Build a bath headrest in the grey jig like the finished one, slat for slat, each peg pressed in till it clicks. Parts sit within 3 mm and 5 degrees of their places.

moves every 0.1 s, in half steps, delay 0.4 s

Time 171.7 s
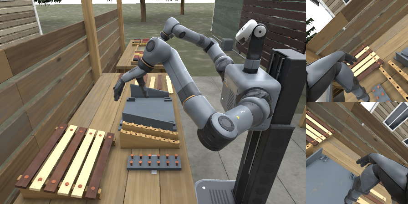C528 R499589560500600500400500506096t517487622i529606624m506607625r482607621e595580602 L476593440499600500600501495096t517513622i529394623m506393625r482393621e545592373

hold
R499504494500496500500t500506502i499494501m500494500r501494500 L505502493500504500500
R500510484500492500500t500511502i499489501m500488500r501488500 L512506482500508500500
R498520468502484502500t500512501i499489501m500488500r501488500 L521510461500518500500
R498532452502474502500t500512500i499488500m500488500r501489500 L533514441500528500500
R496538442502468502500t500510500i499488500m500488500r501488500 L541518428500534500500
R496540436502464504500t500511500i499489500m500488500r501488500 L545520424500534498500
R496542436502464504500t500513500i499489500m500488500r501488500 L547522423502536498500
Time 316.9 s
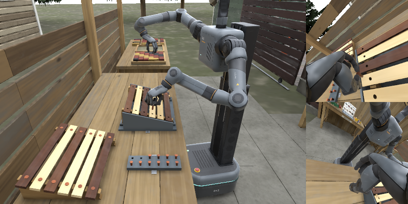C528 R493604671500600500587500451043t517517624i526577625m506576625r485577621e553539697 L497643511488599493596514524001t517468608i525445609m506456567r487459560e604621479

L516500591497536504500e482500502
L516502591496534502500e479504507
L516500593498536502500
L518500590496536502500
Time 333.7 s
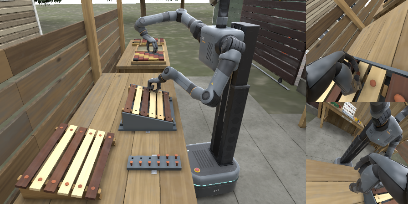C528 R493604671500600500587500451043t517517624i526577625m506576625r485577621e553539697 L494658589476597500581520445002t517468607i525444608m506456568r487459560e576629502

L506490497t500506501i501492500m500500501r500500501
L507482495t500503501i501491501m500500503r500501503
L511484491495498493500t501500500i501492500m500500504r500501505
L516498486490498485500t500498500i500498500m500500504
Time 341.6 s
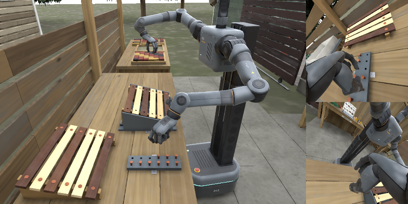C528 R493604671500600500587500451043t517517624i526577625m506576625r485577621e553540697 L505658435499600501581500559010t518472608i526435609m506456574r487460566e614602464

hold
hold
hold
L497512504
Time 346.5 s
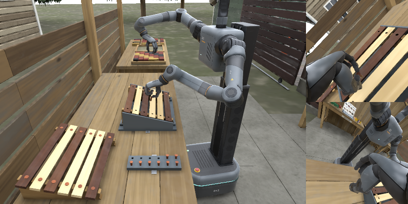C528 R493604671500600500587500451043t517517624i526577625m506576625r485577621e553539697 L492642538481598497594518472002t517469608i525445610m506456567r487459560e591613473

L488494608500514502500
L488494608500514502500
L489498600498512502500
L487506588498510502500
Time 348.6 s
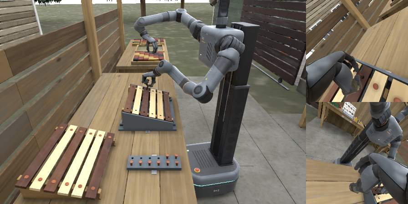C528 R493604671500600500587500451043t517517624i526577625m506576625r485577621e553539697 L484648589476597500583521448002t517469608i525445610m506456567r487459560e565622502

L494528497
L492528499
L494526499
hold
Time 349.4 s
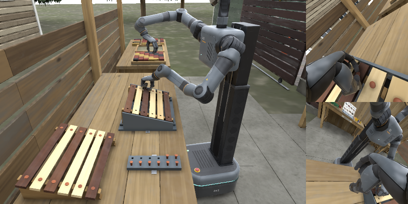C528 R493604671500600500587500451043t517517624i526577625m506576625r485577621e553539697 L482655589475597500583521448002t517469607i525445609m506456567r487459560e566623503

L500500498t500501500i500499500
Lt500502500
Lt500503500i500497500
Lt500504500i500496500
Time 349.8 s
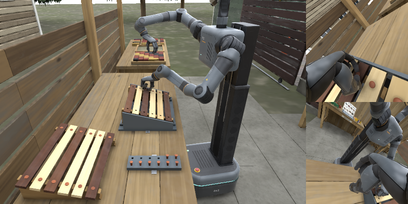C528 R493604671500600500587500451043t517517624i526577625m506576625r485577621e553539697 L482655589476597500583521448002t517469607i525445609m506456567r487459560e566623503

L502496500t500506500i501491500m500500501r500500501
L504488498t500504501i501489501m500500504r500501503
L509484493t500501501i500493501m500500505r500501505
L515490488495498493500t500498500i500498500m500500505
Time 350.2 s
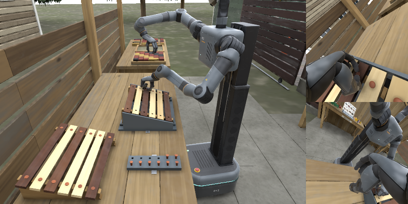C528 R493604671500600500587500451043t517517624i526577625m506576625r485577621e553539697 L482655589476597500583521448004t517471607i525444608m506456567r487459560e566623503

L516498486492498485500i500501500r500500503
L509502491494498489500t500498500m500500502r500500502
L501506496498500496500
L498512500m500500501
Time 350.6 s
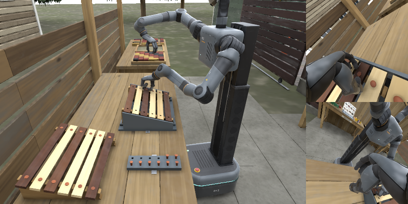C528 R493604671500600500587500451043t517517624i526577625m506576625r485577621e553539697 L484653588476597499583520448013t517474608i526434609m506456572r487460564e566623502

L498514500
L496520501
L496528499
L496528497
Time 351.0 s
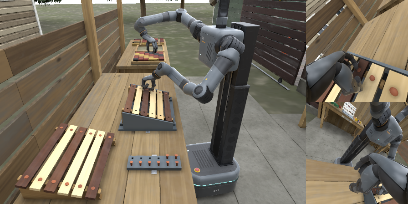C528 R493604671500600500587500451043t517517624i526577625m506576625r485577621e553539697 L485654586483598496585513448010t517472607i526435609m506456574r487460567e565622502

Li500497504
Li500496505
Li500495506
L501520496i500495507
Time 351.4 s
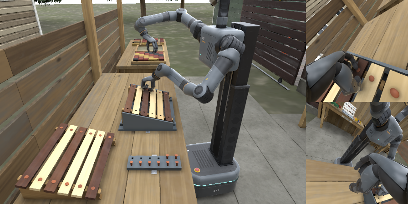C528 R493604671500600500587500451043t517517624i526577625m506576625r485577621e553539697 L484655587481598497584515448008t517472608i525437605m506456575r487460567e565622502

L505508495i500494508
L509492489i500493508
L514474466498496496500e504488471
L516460437498492498500
L519456417500488498500i500502497
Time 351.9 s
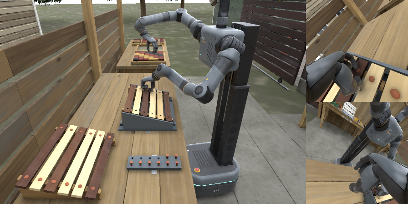C528 R493604671500600500587500451043t517517624i526577625m506576625r485577621e553539697 L484655587481598497584515448008t517472608i525437607m506456575r487460567e565622502

L522464404502484498500i500504496
L521478400502476498500
L519488401502470498500i500502498
L518496403502466498500
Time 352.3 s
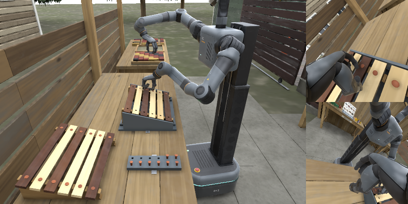C528 R493604671500600500587500451043t517517624i526577625m506576625r485577621e553539697 L487649577483598495587513452012t517472608i526431613m506456575r487460567e569620493

L518500403504464498500e556492463
L520500403504464498500
L520500403504464498500
L520500403502462498500
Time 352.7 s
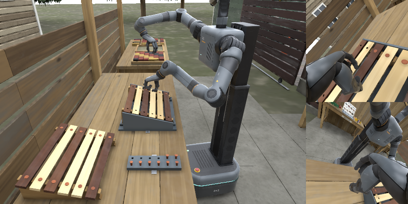C528 R493604671500600500587500451043t517517624i526577625m506576625r485577621e553539697 L492644553486599494595512473010t517472608i526435609m506456575r487460567e582619483

L518500405502464498500
L518500405502464498500
L518500403504464498500e546484480
L520500403504464498500e542482482
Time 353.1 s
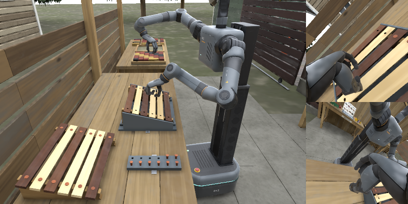C528 R493604671500600500587500451043t517517624i526577625m506576625r485577621e553539697 L496644534488599494599511497009t517472608i526435609m506456575r487460567e594617476

L520502405502464498500e541486487
L518502405502464498500
L518500403502464498500
L520500403504464498500
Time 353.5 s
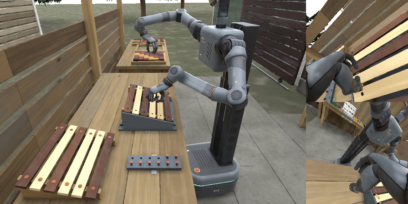C528 R493604671500600500587500451043t517517624i526577625m506576625r485577621e553539697 L500644512492600495597509524009t517472608i526435609m506456575r487460567e605614472

L520500403504464498500
L518500403502464498500e520490495
L518500405502464498500e513490494
L520500403502464498500e512494496
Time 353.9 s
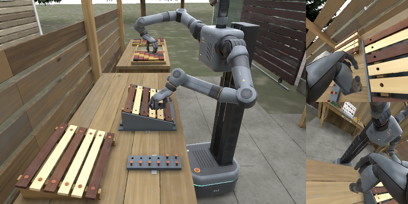C528 R493604671500600500587500451043t517517624i526577625m506576625r485577621e553539697 L504644491495600495587507549009t517472608i526435609m506456575r487460567e612612470

L520502403504464498500e508496497
L519510401504466498500
L519522401502472498500
L518540407500478498500
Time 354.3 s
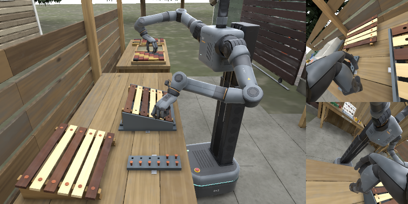C528 R493604671500600500587500451043t517517624i526577625m506576625r485577621e553540697 L508644470497600497570504571009t517472608i526435609m506456575r487460567e616610470

L517554415500484500500
L515564427500490500500
L513570442500494500500e501506504
L506560467e499506504
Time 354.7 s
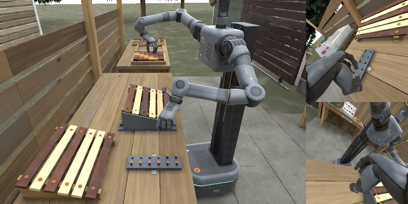C528 R493604671500600500587500451043t517517624i526577625m506576625r485577621e553540697 L513648448499600500552501586009t517472608i526435609m506456575r487460567e617610470

L502542488498498500500
L500522500
L500506502
hold
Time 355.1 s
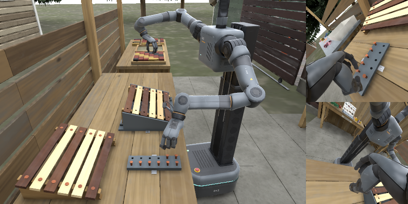C528 R493604671500600500587500451043t517517624i526577625m506576625r485577621e553540697 L516662433500600501545499589009t517472608i526435609m506456575r487460567e617612471

hold
hold
L496512502
L493522505
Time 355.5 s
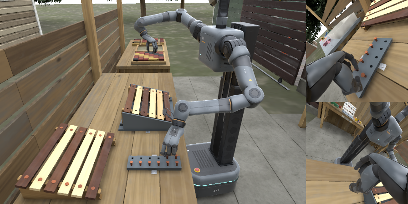C528 R493604671500600500587500451043t517517624i526577625m506576625r485577621e553540697 L516666433500600500545500589009t517472608i526435609m506456575r487460567e617613472

L494526503
L498526500
L500516500
hold
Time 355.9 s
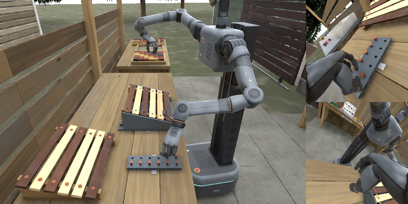C528 R493604671500600500587500451043t517517624i526577625m506576625r485577621e553540697 L515668433500600500545500589009t517472608i526435609m506456575r487460567e616614472

hold
Lt500499500i500503500
Lt500496500i499505500
hold
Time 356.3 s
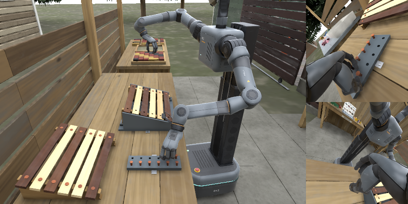C528 R493604671500600500587500451043t517517624i526577625m506576625r485577621e553540697 L515672433500600500545500589009t517472608i526435609m506456575r487460567e615615473

Li499505500
Lt500498500i499505500
Li499505500
Lt500501500i500500499
Lt501498498i500502498m500500499r500500499
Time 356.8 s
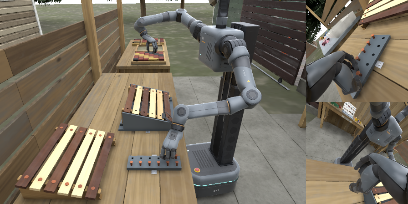C528 R493604671500600500587500451043t517517624i526577625m506576625r485577621e553540697 L515672433500600500545500589004t517469608i525440609m506456575r487460567e615615473

Lt501497498m500500497r500500497
Lt501496499i500504499
Lm500500497r500500497
Lm500500497r500500497
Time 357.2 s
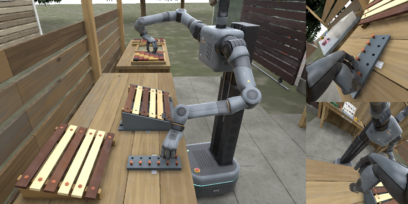C528 R493604671500600500587500451043t517517624i526577625m506576625r485577621e553540697 L515672433500600500545500589002t517469608i525443609m506456575r487460567e615615473

Lm500500497r500500497
L500498500m500500497r500499498
L500484502
L499464504500502500500
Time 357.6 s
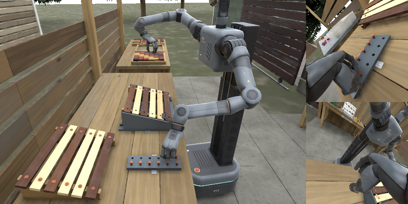C528 R493604671500600500587500451043t517517624i526577625m506576625r485577621e553540697 L515672434500600500545500589001t517468608i525444609m506456571r487460563e615615473

L494438519
L491416538500504502500e504480485
L487412554500506500500e500480486
L484414563498508500500e493486489
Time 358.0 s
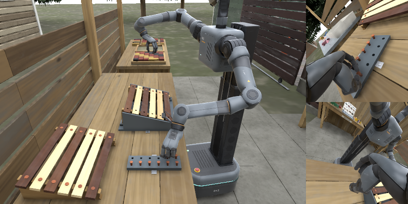C528 R493604671500600500587500451043t517517624i526577625m506576625r485577621e553540697 L515669434500600500545500589001t517468608i525444609m506456568r487459561e616614472

L479422573498514500500e487492492
L477436584498518502500e485494494
L476454594498524502500e483498496
L475472600498530502500e484502500
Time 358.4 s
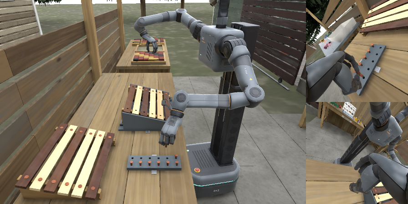C528 R493604671500600500587500451043t517517624i526577625m506576625r485577621e553539697 L512652443499600499548501588001t517468608i525444609m506456568r487459561e616610470

L473488602496536502500e484504502
L473496602497536504500e482506502
L473500604497538504500
L473500602497538504500
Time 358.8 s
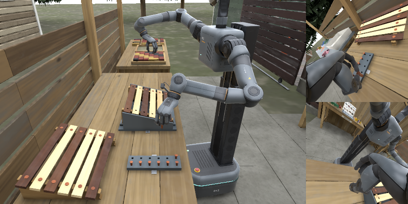C528 R493604671500600500587500451043t517517624i526577625m506576625r485577621e553539697 L507640462497600497561504579001t517468608i525444609m506456568r487459561e613610469

L473500602497538504500
L473500602497536504500
L473500604497536504500e461510509
L473500602497536504500e459508509
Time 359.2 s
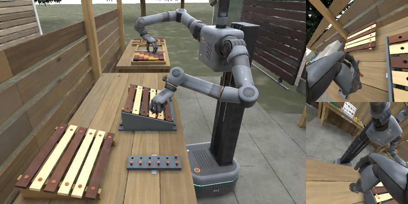C528 R493604671500600500587500451043t517517624i526577625m506576625r485577621e553540697 L501639485493600495580508559001t517468608i525444609m506456568r487459561e608612470

L473500600497538504500e457510514
L473502602499538504500e454512518
L475502602499536504500e452510520
L475500602497536504500
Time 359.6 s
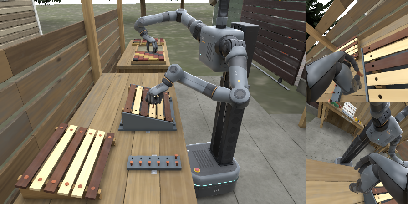C528 R493604671500600500587500451043t517517624i526577625m506576625r485577621e553539697 L495639507489599494593513534001t517468608i525444609m506456568r487459561e599614472

L473498600497538504500
L473500602497538504500
L473500602497538504500
L473500600497536504500
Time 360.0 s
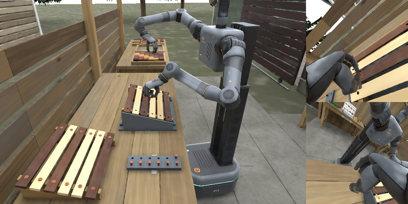C528 R493604671500600500587500451043t517517624i526577625m506576625r485577621e553539697 L490639530484599495598516507001t517468608i525444609m506456568r487459561e588616477

L473498602499534504500e442496536
L473496602499534504500e438492538
L473494602499528504500e438492548
L473492602499520504500
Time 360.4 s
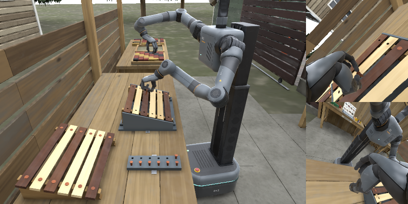C528 R493604671500600500587500451043t517517624i526577625m506576625r485577621e553539697 L483639555479598496595519475001t517468608i525444609m506456568r487459561e575617485

L474496592500514502500
L477506574500510502500
L483520543
L488528516
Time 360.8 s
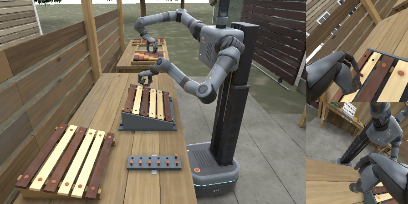C528 R493604671500600500587500451043t517517624i526577625m506576625r485577621e553539697 L478638575476597499588521457001t517468608i525444609m506456568r487459561e561616496

L494522501
hold
hold
hold
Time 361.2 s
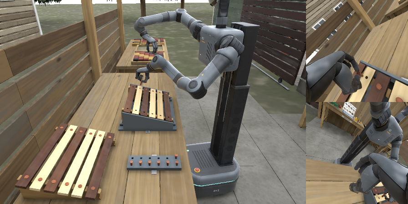C528 R493604671500600500587500451043t517517624i526577625m506576625r485577621e553539697 L473641589475597500585521451001t517468608i525444609m506456568r487459561e556616504

hold
hold
L502508500
L502516500
